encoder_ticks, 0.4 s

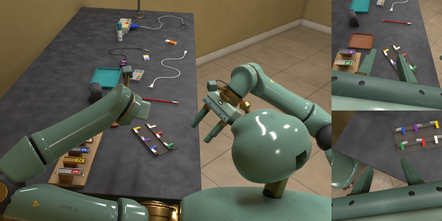R joints 126 3 -68 77 -95 100 -80, 543 130 81, -27 56 -78, 81 57 13, 60. L joints 56 112 16 137 -109 81 21, 523 334 163, 81 2 -59, -9 -98 -16, 44. Torso joints 31. Camera -227 207 685, 82 3 -57, 7 -100 4
3476,2088,1274,2919,967,3186,1133,60,2682,3319,2227,3606,802,2968,2284,44,31

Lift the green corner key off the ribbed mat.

3570,1866,1169,2557,964,3291,891,60,2681,3318,2228,3606,803,2967,2284,44,31
